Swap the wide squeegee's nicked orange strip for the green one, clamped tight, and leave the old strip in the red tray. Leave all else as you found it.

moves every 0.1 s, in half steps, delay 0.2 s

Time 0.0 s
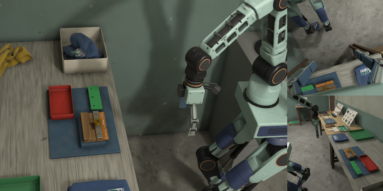C541 R558787554499600500513500401138e622676598

hold
B504500500
B516500500
B531500500
B544501500
B553501501
B558501501
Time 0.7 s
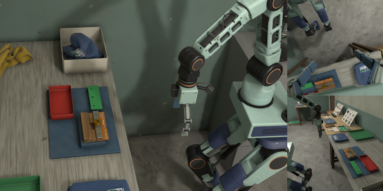C541 R546787552499600500513500401138e611676596

B558500500
B553500500
B543500500
B530501500
B515501500
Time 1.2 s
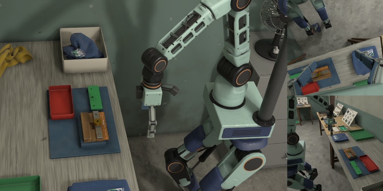C541 R517788548500600500514500401138e582676592

hold
hold
hold
hold
hold
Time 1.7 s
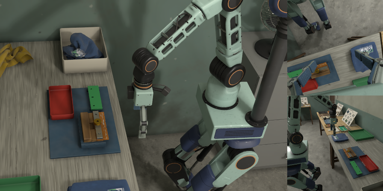C541 R514788547499600500514500401138e578676591

R498500502500504500460
R490502512500524500460
R478506524500548498460
R465508536500574498460
R457510544502592500460
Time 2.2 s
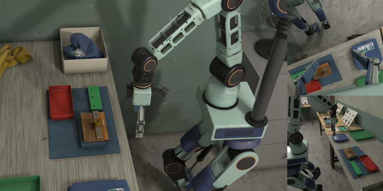C541 R511788550500600500495500400112e577676591

R453510546502600502460
R453510548500602502461
R453510548500602500500
R453510548500602500500
R453512548502602500500
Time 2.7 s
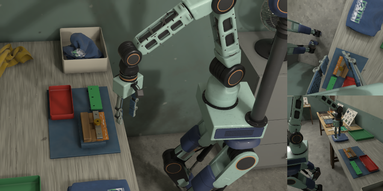C541 R499791562500600500417500444044e571678589

R455512548502602502500
R455516546500602502500
R455518546500602502500
R455524546502602500500
R457530544502602500500
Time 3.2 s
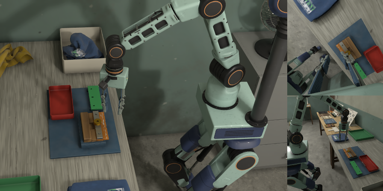C541 R486795575500600500407500536045e562682586

R462538539502602502500
R465544536500602502500
R472550527500600502500
R481556521502594500500e466538453
R489546510502558500500e477536449
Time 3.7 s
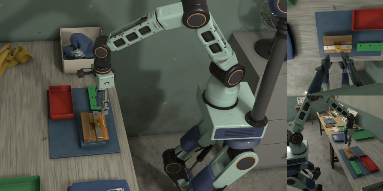C541 R476806586500600499477501597045e551690580

R494532503e488526463
R498516502500502502500e497510482
hold
hold
hold
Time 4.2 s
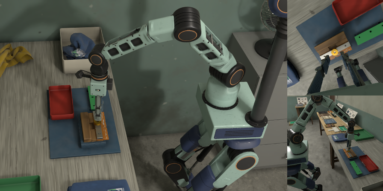C541 R474814587500600500503500600045e547696572

hold
R496516501500498500497
R494532499
R494544499
R498546498
R498534502
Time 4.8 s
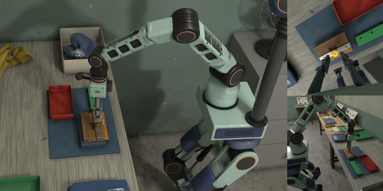C541 R473820587500600500502500600042e544699572

R500520500
hold
hold
hold
R500500500500500500479
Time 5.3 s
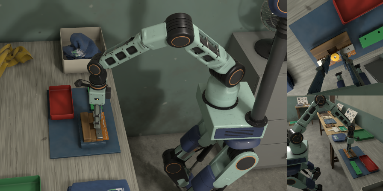C541 R473825587500600500502500600042e541701571

hold
hold
hold
hold
hold
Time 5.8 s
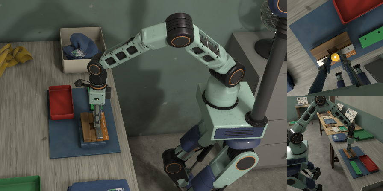C541 R473825587500600500502500600030e541701571

hold
hold
R500500500500456500500
R500500500500410500500
R500502500500394500500
R500502502498392500500
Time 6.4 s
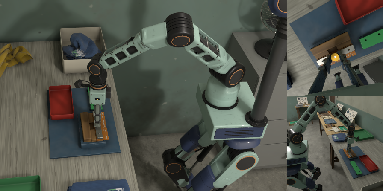C541 R473825587500600500479500598030e541700574

R500502502498392500500
R502502502498392500500
R502504502500392500500
R502504502500392500500
R500504502500392498500
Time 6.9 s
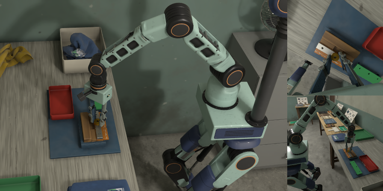C541 R473824587500600500406500534030e540697583

R500504502500392498500
R502504502498392500500
R502504502498392498500
R502504502500392498500
R500504502500392500500
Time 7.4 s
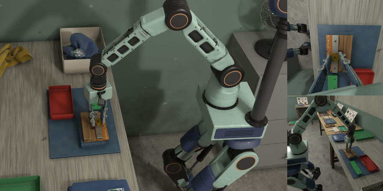C541 R473824587499600500422499438030e539696593

R500504502500392500500
R500504502500392498500
R500504502500390498500
R500504502500392498500
R502504502500394500500
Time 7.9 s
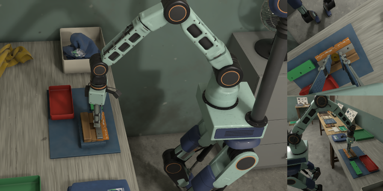C541 R473824587500600500523500403030e538696602

R502504502500392500500
R502504502500392498500
R500504502500390498500e491512544
R502504502500392498500
R502504502498392498500
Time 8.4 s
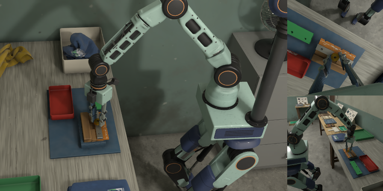C541 R473824587499600500591501459030e536697611

R502504502500392498500
R502504502500392498500
R502504502500394498500
R502504502500392498500
R502504502500392498500
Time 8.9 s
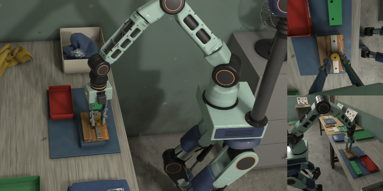C541 R473824587499600500577501564030e535701621

R502504502500392498500
R502504502500392498500
R502504502500398498500
R502504500500432498500
R502504500500468498510
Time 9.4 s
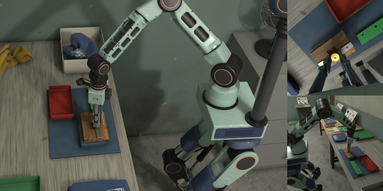C541 R473824587499600500496500600030e533706630

hold
hold
hold
R500500502500500500500
hold
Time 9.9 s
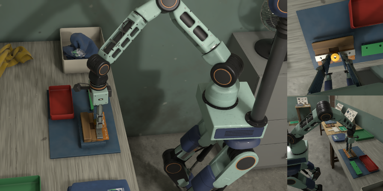C541 R473824587500600500473500596040e533707632

hold
hold
R500502500500546500500
R500500500500594500500e504484475
R500498498500612500500
